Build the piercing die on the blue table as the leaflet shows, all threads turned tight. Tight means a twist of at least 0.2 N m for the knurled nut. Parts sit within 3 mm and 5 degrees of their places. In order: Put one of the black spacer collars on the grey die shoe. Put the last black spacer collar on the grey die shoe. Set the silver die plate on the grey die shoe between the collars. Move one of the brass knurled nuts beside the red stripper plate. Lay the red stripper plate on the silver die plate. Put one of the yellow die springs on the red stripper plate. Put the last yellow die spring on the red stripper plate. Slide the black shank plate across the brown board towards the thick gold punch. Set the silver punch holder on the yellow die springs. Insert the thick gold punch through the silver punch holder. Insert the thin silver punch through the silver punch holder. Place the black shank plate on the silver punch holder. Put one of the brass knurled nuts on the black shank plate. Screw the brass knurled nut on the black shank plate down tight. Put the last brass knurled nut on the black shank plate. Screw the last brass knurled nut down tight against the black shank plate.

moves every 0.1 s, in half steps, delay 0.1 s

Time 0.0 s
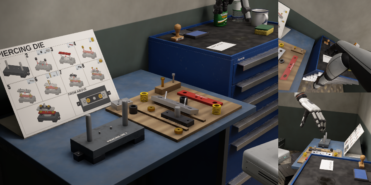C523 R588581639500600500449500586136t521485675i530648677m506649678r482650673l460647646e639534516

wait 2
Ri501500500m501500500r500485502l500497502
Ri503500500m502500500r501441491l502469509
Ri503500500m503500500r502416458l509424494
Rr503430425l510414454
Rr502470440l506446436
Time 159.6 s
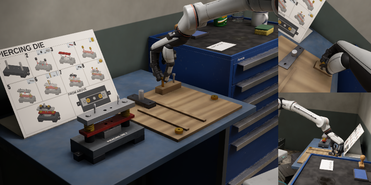C523 R524643637500600500432500573005t522553677i534579678m509581678r486557586l470557578e608552535

R504492495r500501496l500501497
R503474496
R500452496r499502498l500501498
R494428485t500509497i499496499m499494497
R486416469t500510497r499502499
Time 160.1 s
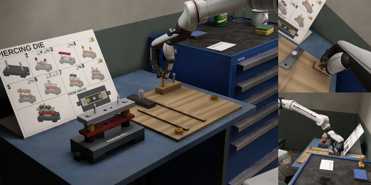C523 R524639637500600500432500573005t522554677i534579678m509581678r486559581l469559573e609552534

R474424446i499495499
R467444427
R460462415i499495498
R459472409
R458478407
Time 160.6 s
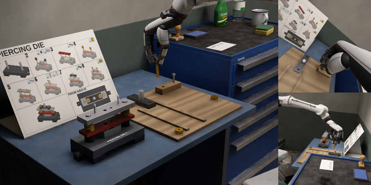C523 R516621621500600501432499573004t522554677i534579678m508580678r486560580l469560572e612548524

R459476409498498501500
R458476407
R458476407
R458476407
R459476409497498499500
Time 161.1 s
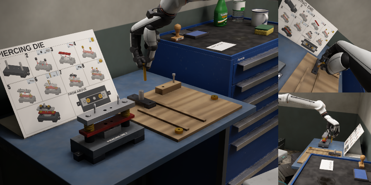C523 R504615595500600501432499573004t522554676i534579678m508580678r486560580l469560572e615546514

R461476408
R460478410
R460478410500498500500
R459476409
R458476407498498501500
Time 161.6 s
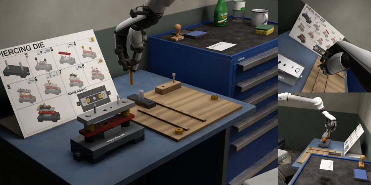C523 R493609572500600501431500572004t522554676i534579678m508580678r486560580l469560572e615545510

R459478409
R459478409
R460478410
R461490412
R466504421
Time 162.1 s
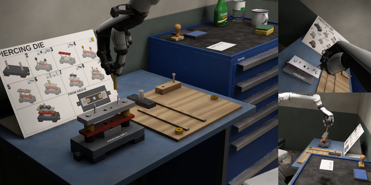C523 R480603544500600501431499572004t522554676i534579678m508580678r486560580l469560572e609546507

R478524449
R491536478498498501500
R500526496
hold
hold
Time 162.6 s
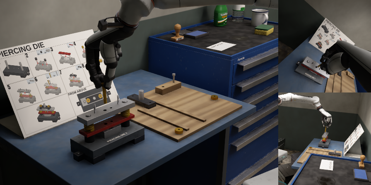C523 R475609532500600500430500571004t522554676i534579678m508580678r486560580l469560572e605547505

R503498501
hold
hold
R503498501
R504498503
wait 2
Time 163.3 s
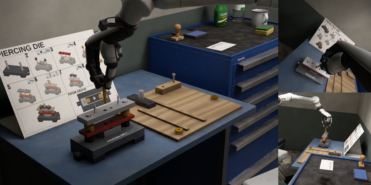C523 R475609532500600500430500571004t522554676i534579678m508580678r486560580l469560572e605547506

hold
R502510508487500500500
R499520516473500500500
R499522521473500500500
R500518513480500501500
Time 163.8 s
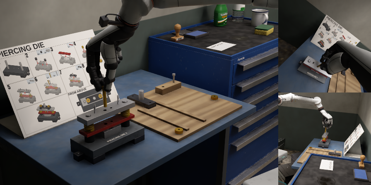C523 R475612534500599488430509571004t522554676i534579678m508580678r486560580l469560572e605548507

R503510505489502501500
hold
hold
hold
R503502501
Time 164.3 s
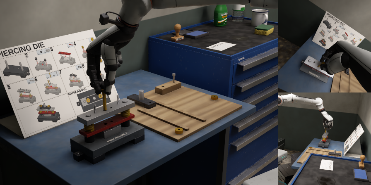C523 R474614534500598481430514570004t522554676i534579678m508580678r486560580l469560572e604548509

R504506503
R503504505
R501502506
R501502506t502510497i498494498
R501502506
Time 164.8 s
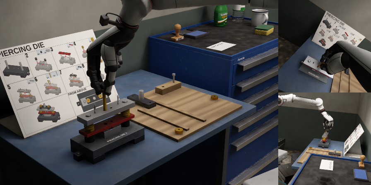C523 R474615535500598481430513570004t522554676i534579678m508580678r486560580l469560572e603548509

R503500496510500502500
R504500487517500502500
R506500481520500503500
R502502483522500502500
R503504485518500500500
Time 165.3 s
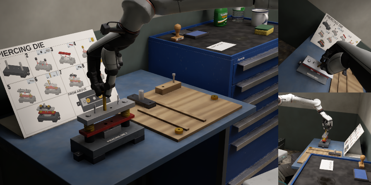C523 R475616534498600493430504572004t522554677i534579678m508580678r486560580l469560572e605547507

R504506487513500500500
R504502491507500501500
R503498496
Rt501510497m500496499
hold
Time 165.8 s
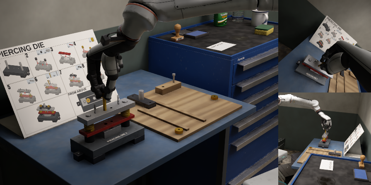C523 R475617532498600502430497572004t522554677i534579678m508580677r486560580l469560572e606547505

R503500501
R503510501
R504520498
R504526498
R502526499
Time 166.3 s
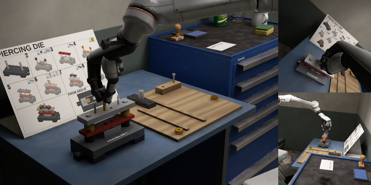C523 R475620532498600501430497572004t522554677i534579678m508580678r486560580l469560572e606547505

R503526501
R503522501
hold
R502502499
hold
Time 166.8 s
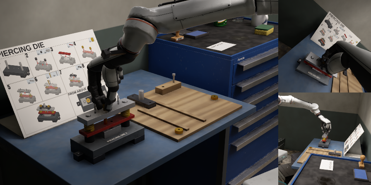C523 R475626532498600501430497572004t522554677i534579678m508580678r486560580l469560572e606547505

hold
Rt500507498i499495499m500497499
Rt500502499i500498499m500499499
Rt500499500i500501500m500501500
Rt500499500i500502500m500501500
Rt500499500i500502500m500502500
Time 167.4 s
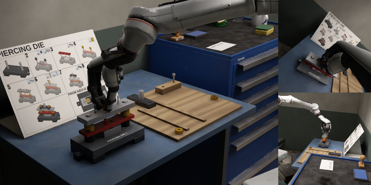C523 R475626532498600501430497572007t522552677i534581678m508581678r486560580l469560572e605547505

Rt500498500i500502500m500503500
Rt500494500i500505500m500506500r500499502l500499502
Rt500493500i500506500m500506500r501496504l500500504
R503498501r500498508l500498505
Rr500499506l501497508
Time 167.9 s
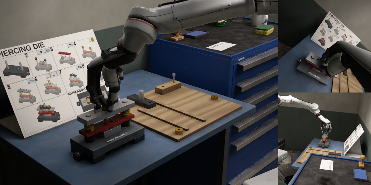C523 R475626532498600501430497572019t522546677i534587678m508587678r486558583l468559575e605547505

Rr500500504
Rr500500503l501500503
Rr500500503l501500502
Rr500500503l501500502
Rr500500503
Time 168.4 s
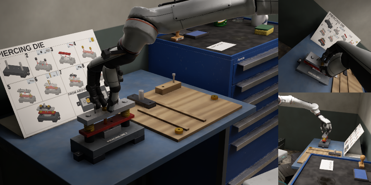C523 R475626532498600501430497572022t522545677i534588678m508588678r486557590l470557583e605547505

R503494501i500501500r500500503l500499501
R504476503l500499501
R507456510
R519446533
R532450558500502500500
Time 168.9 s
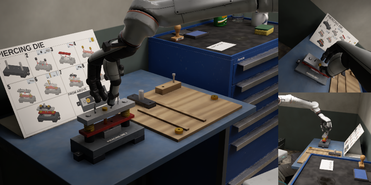C523 R476620534498600501430497572022t522545677i534589678m508588678r486557594l470555584e607547505

R543470579500506500500
R548496588500510500500
R549508590500510500500
R549508590500510500500
R549508590502512499500
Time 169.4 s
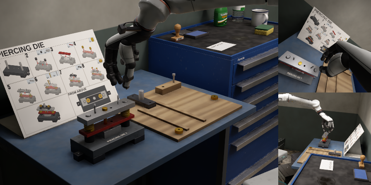C523 R486616554498600501435498576022t522545677i534589678m508588678r486557594l470555585e614545508

R550510591501512497500
R548508588502512499500
R549510590502512499500
R549510590502510499500
R549510590500512500500
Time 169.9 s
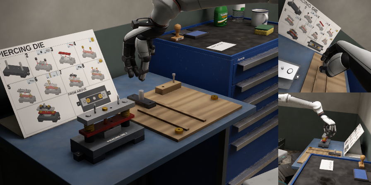C523 R500619581499600501444499583022t522545677i534589678m508588678r486557594l470555585e616545510

R549508590500512500500
R549508590502512499500
R548510588502512499500
R549508590502510499500
R549508590502510499500
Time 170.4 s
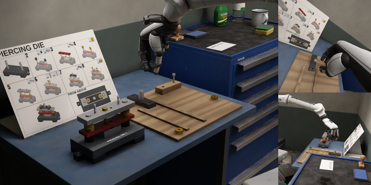C523 R513622606499600500453500588022t522545677i534589678m508588678r486557594l470555585e615546515

R550510587502512499500
R548508588502512499500
R548508588502512499500
R548508588503510501500
R548512588503510501500
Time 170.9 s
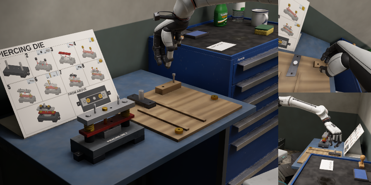C523 R526625631500600499462501593022t522545677i534589678m508588678r486557594l470555585e612548525

R544526581502508499500
R537540566502506499500
R523546540
R510542515
R503524501
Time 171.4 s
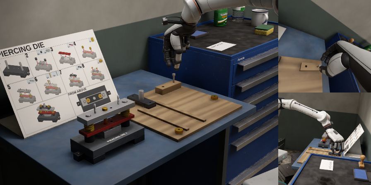C523 R535635649500600499467501594022t522545677i534589678m508588678r486557594l470555585e609552535

hold
R501498497
hold
hold
hold
hold
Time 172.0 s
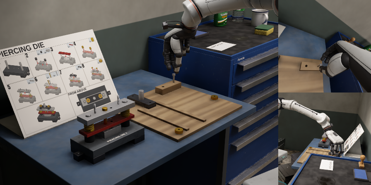C523 R535637649500600500467500595022t522545677i534589678m508588678r486557594l470555585e609552536

R501498497
hold
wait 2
R499510498
R499522498500502500500
R502528499
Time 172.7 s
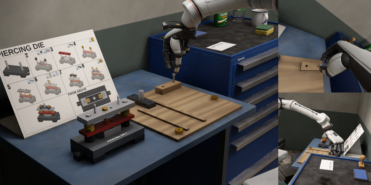C523 R535638649500600500467500595022t522545677i534589678m508588678r486557594l470555585e608553536

R502522499
R504512498
hold
hold
hold
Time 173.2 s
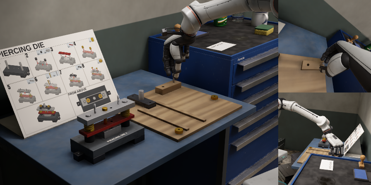C523 R535643649500600500468500595022t522545677i534589678m508588678r486557594l470555585e608553536

Rt500503500i500497500m500497500
Rt500505500i500495500m500495500
Ri500495500m500495500
Rt500505500i500494500m500495500
Rt499504500i500494500m500495500
Rt499504500i500494500m500495500
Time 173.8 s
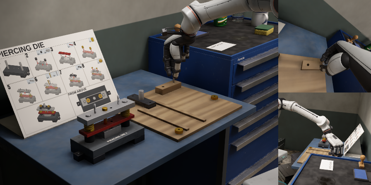C523 R535643649500600500468500595012t522550677i534583678m508583678r486557594l470555585e608553536

Rt500504500i500494500m500495500
Rt500505500i500494500m500495500
Rt500503499i499498499m500499499
Rt501506498i499498498m500498498r500500496l501501497
Rl501501496
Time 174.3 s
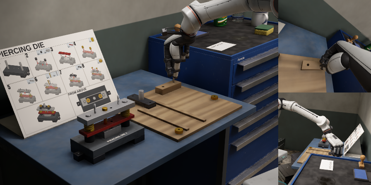C523 R535643649500600500468500595002t521553677i534576679m508577679r486557594l470555585e608553536

Rt501507498i499496499m500496499r500500496
Rr500500496l500501496
hold
Rt500506498m500496498r500501496l500501497
Rr500501496l500501497
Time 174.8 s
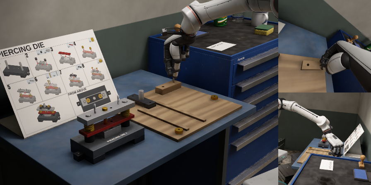C523 R535643649500600500468500595001t522555677i534576678m509577678r486557587l470557579e608553536

R501496497
R502490495r499502498
R503474496
R500454496
R495430487
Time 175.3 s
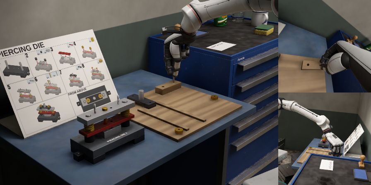C523 R535641648500600500468500595001t522554677i534576678m509577678r486559583l469558576e608553536

R487418471
R474426450
R463444429
R458462416499502498500
R457474409
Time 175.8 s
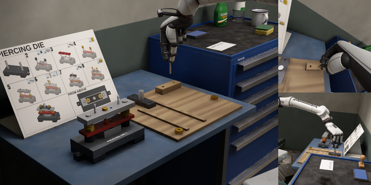C523 R530624640499600500468499595001t522554676i534576678m509577678r486560583l469558576e611549528

R456480408
R456480408
R455478409498502501500
R456480410
R456480408497502499500
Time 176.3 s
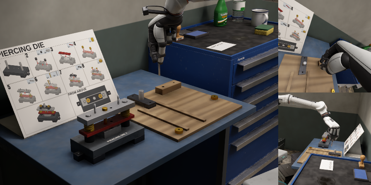C523 R517616613500600501470499595001t522554676i534576678m509577678r486560583l469558576e613547518

R456480408
R456478410
R456480410497502499500
R455480409
R455480409
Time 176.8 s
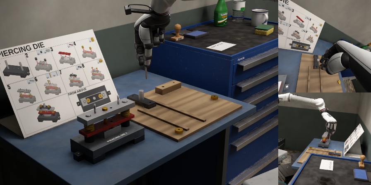C523 R505611588500600501472499596001t522554676i534576678m509577678r486560583l469558576e612546512

R457480409500500500500
R457482409500502500500
R456480410497502499500
R456480410
R456480410
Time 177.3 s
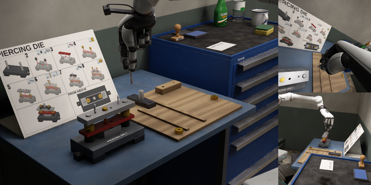C523 R492605563500600501474499597001t522554676i534576678m509577678r486560583l469558576e607547509

R456482410498502501500
R457494414
R463508425
R477526451
R492538480
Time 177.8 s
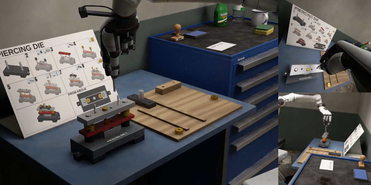C523 R480603539500600501475499597001t522554676i534576678m509577678r486560583l469558576e596550505

R500526496t499506499m500497499r500500499l501500499
hold
hold
hold
hold
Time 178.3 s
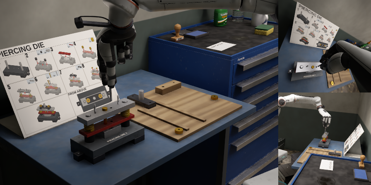C523 R479608536500600500475500597001t521554677i534576678m509577678r486559582l469558575e596551504

hold
hold
R504500503
hold
R503498501
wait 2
R505504506488500504500
R507512514479500507500
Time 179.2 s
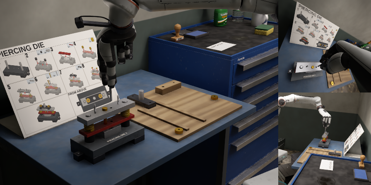C523 R479608536500600500475500597001t521554677i534576678m509577678r486559582l469558575e596551504

R508514520474500511500
R507512519472500512500
R507512514480500508500
R505512509488500506500
R504508503
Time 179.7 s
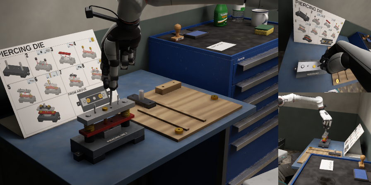C523 R480612539493597478474519595001t521554677i534576678m509577678r486559582l469558575e600549508

hold
hold
R503504501
R503508501
R505506504
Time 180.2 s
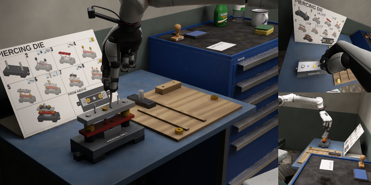C523 R480614539491597476474521594001t521554677i534576678m509577678r486559582l469558575e601549509

R507502505
R505502506
R505500504502500499500
R500500496509500495500
R494500485518500491500
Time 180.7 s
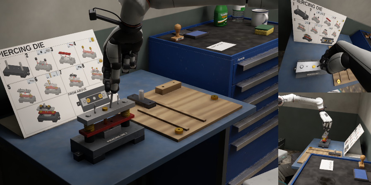C523 R480615541492597477474520594001t521555677i534576678m509577678r486559582l469558575e602549509

R492500480522500491500
R494502480522500491500
R496504484519500493500
R495506487514500493500t501507498m500496498
R498504492
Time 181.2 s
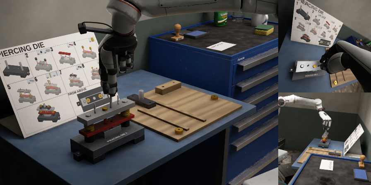C523 R479616537499600495475505597001t521554677i534576678m509577678r486559582l469558575e596550505

R501500497502500499500
hold
R502498499
R502500499
R504510498
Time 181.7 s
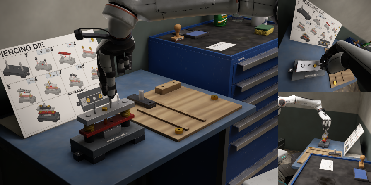C523 R478617536501600498475502597001t521554677i534576678m509577678r486559582l469558575e595551505

R504522498
R502526499
R502528499
R502526499
R503522501
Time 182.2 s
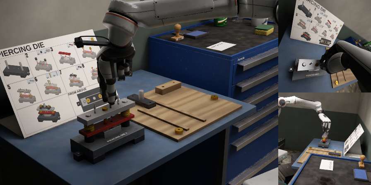C523 R478623536501600498475502597001t521554677i534576678m509577678r486559582l469558575e594551505

R503512501
hold
hold
Rt501505498i499497499m500498499r500500501l500500501
Rt501500499i499502500m500503500r500499503l501498503
Rt500493500i501512501m500509500r500499506l500499505
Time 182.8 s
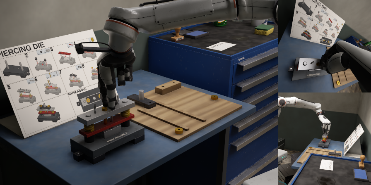C523 R478626536501600498475502597001t521555677i534576678m509577678r486559582l469558575e594551505

Rt500491500i502514501m500511500
Rt500491500i500511500m500509500l500500502
Rt500496500i499506499m500504500r500500503l500500502
Rr500500503l500500502
Ri499501499r500500503l501500502
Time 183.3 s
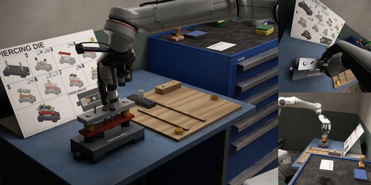C523 R478626536501600498475502597023t521545677i534590678m509589678r486558589l469557580e594551505

Ri500498500r500500503l501500502
hold
Rr500499502l500499502
Ri500499500
Rl501499501
Rt500505500i500496500m500495500
R501498502i500496500
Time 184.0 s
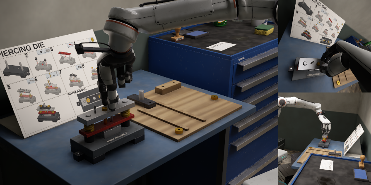C523 R478626536501600498475502597022t521545677i534588678m509589678r486557594l469556584e594551505

Rt500505500i500495500m500495500
Rt500504500i500495500m500496500
Rt500503499i500499500m500499500r500500499
Rt500501500i500499500m500499500r500499500
Rt500502499i500499499m500499499r500500499
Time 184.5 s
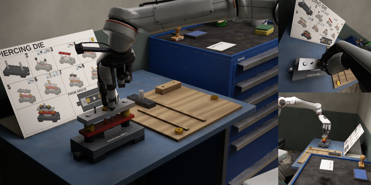C523 R478626536501600498475502597009t522552676i534582678m509582678r486557594l470555584e594551505

R503498501t500499500i500499500m500499500r500500501
R500498504t500501500m500499500r500501500
Rt500504499i500499500m500498499r500501497l500501497
R502498499r500500496
R504498495r500500496l501500496
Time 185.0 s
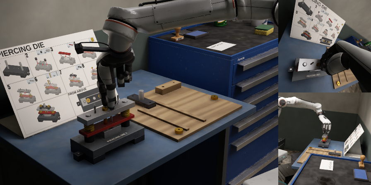C523 R478626537501600498475502597007t521553676i534581678m509581677r486558592l470556583e594552505

R506498495i500499500r500500496l501501497
Rt500501500m500499500r500500496l500501497
R503498501r500501497l500501497
R499498503
R498498501m500499500
